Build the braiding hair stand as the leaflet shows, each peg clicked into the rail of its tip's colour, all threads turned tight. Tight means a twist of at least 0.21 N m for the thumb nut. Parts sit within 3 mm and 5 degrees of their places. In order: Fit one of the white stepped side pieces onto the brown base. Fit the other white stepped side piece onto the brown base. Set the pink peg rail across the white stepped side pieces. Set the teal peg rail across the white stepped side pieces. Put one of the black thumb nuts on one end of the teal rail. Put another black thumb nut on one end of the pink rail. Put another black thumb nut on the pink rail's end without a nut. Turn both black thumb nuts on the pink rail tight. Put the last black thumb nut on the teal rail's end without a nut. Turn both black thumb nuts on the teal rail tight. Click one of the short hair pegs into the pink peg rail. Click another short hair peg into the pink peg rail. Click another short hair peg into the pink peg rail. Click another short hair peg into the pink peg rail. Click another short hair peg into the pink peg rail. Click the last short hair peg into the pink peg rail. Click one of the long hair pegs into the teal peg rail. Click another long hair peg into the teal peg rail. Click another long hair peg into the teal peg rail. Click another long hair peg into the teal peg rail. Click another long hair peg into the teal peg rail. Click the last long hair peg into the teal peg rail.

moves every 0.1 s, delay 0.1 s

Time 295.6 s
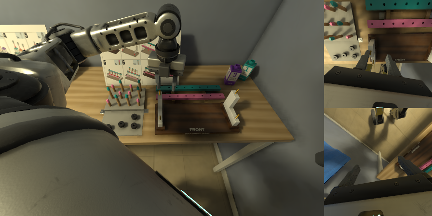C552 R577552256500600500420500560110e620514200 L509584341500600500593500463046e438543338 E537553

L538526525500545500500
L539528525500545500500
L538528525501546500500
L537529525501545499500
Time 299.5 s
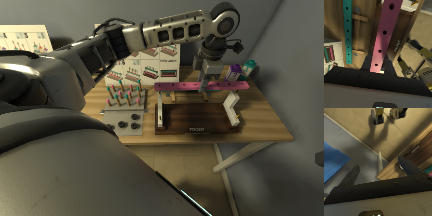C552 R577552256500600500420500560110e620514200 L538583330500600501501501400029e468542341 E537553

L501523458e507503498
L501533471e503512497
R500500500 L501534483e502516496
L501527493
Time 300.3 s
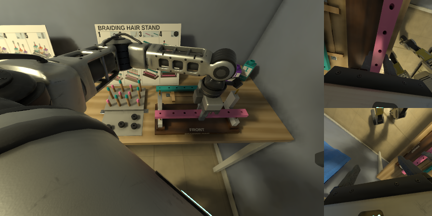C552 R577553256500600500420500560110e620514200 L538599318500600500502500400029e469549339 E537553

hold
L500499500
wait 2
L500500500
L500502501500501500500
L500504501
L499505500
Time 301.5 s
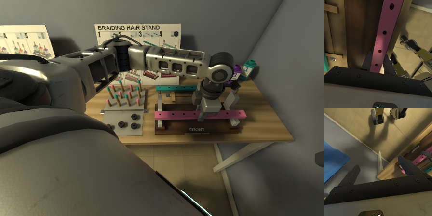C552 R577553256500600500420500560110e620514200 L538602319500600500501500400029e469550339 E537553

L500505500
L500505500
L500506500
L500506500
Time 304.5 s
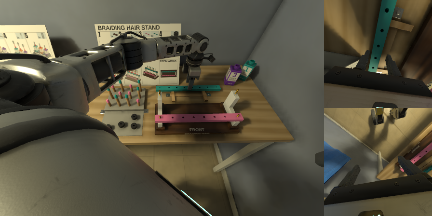C552 R577552256500600500420500560110e620514200 L537612375500600499501499400046e476548338 E537553

hold
L500500500
hold
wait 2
L501508500500499500500
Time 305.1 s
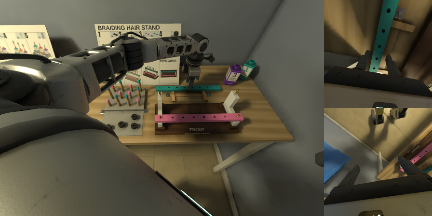C552 R577552256500600500420500560110e620514200 L537612375500600500501500400046e476548338 E537553

L501516500
L500518500
L500514501
L500508500
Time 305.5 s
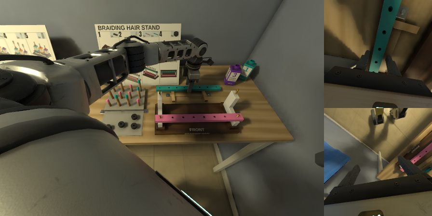C552 R577552256500600500420500560110e620514200 L537618375500600500502500400046e478551337 E537553

L500503500500500500460
L500500500500500500460
L500500500500500500465
hold
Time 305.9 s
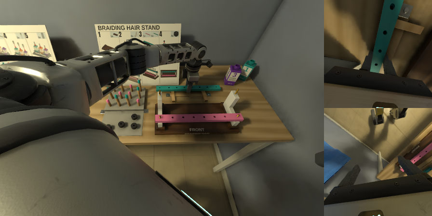C552 R577552256500600500420500560110e620514200 L537620376500600500502500400029e478551336 E537553

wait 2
L500489499
L500478495
L501471485
L501469474e480488507
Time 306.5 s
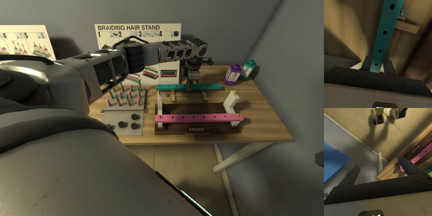C552 R577552256500600500420500560110e620514200 L537614374500600500502500400029e474548338 E537553

L501466468e481486507
L500465465
L501464463
L501463463
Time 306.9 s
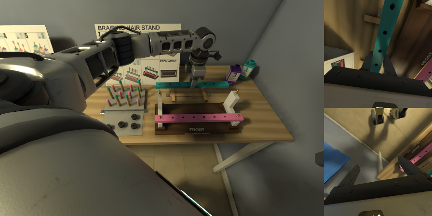C552 R577553256500600500420500560110e620514200 L538597358500600500502500400029e468543341 E537553

L501463463
L501465464
L501471469
L501480475
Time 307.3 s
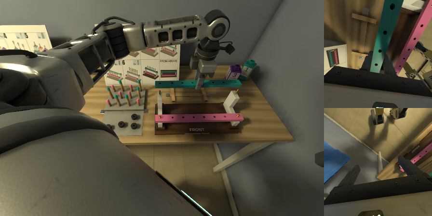C552 R577553256500600500420500560110e620514200 L538584345500600500502500400029e467539342 E537553

L501494485
L500507492
L500510497
L500506500
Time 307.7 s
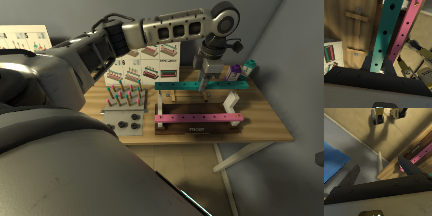C552 R577553256500600500420500560110e620514200 L538583339500600500502500400029e467540341 E537553

L500503500
hold
hold
hold
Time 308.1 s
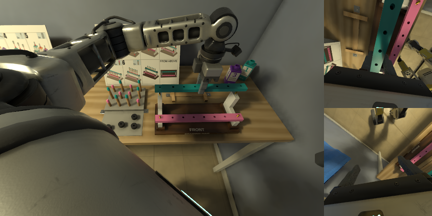C552 R577553256500600500420500560110e620514200 L538584339500600500502500400029e467540341 E537553

hold
L500500501
L500502501
L500503501
L499505500
L500505500e500500500
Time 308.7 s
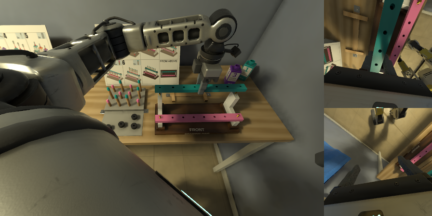C552 R577553256500600500420500560110e620514200 L538586339500600500502500400029e467541341 E537553

L500506500e500500500
L500505500e499500500
L500506500
L500505500
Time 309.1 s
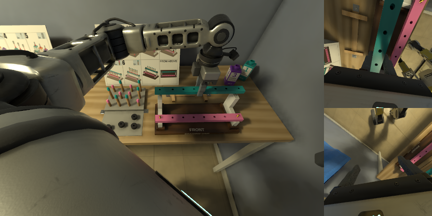C552 R577553256500600500420500560110e620514200 L538588339500600500502500400029e466541341 E537553

L500505500
L500505500
L500506500
L500506500
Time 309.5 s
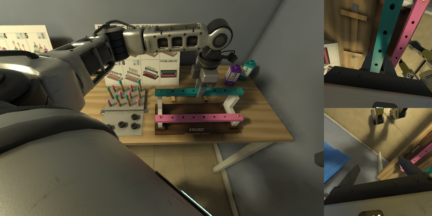C552 R577553256500600500420500560110e620514200 L538591339500600500502500400029e466542341 E537553

L500505500
hold
L500501500
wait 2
L500501500500500500517
hold
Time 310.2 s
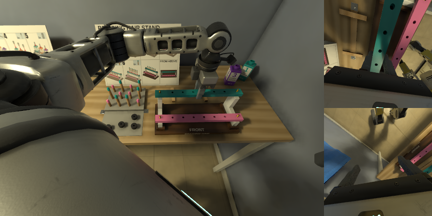C552 R577553256500600500420500560110e620514200 L538592339500600500502500400029e466543341 E537553

hold
hold
L500500500
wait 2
L499487500500499500500
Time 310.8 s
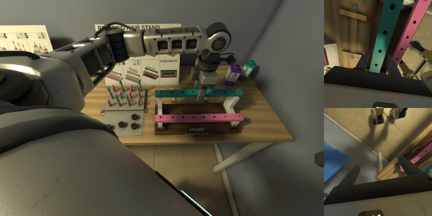C552 R577553256500600500420500560110e620514200 L538592339500600500502500400046e466543341 E537553

L496476499500498500496
L488476496500493500500
L478484492500488500500
L470491490500484500500
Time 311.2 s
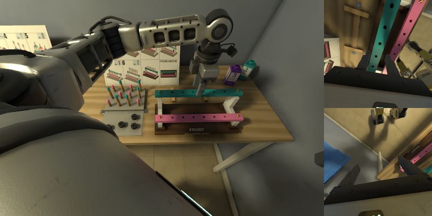C552 R577553256500600500420500560110e620514200 L531583337500600500515500401042e462540342 E537553

L465496489500482500500
L464498488500482500500
L464499488499482500500
L464499488499481501500
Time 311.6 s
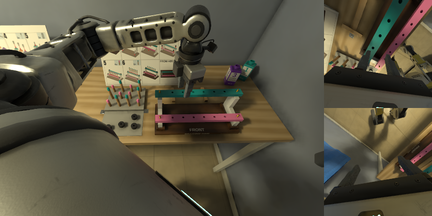C552 R577553256500600500420500560110e620514200 L518582332500600500538500408042e447540341 E537553

L464499488500481501500e465493494
L464499488500481500500
L464499488500481500500
L464500488499481500500
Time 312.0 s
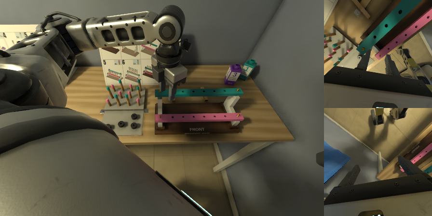C552 R577552256500600500420500560110e620514200 L502581327500600501563500422042e431537337 E537553

L464503488499481500500
L464508488500482501500
L465512489500482500500
L467518495500482500500
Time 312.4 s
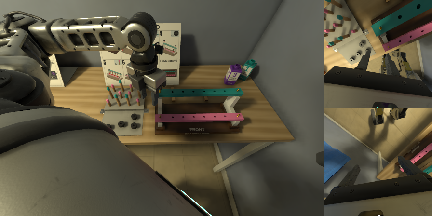C552 R577552256500600500420500560110e620514200 L486584322500600500582500443042e414534328 E537553

L470525500500482500500
L475533500499485500500
L478538498499489500500
L483541493500492500500
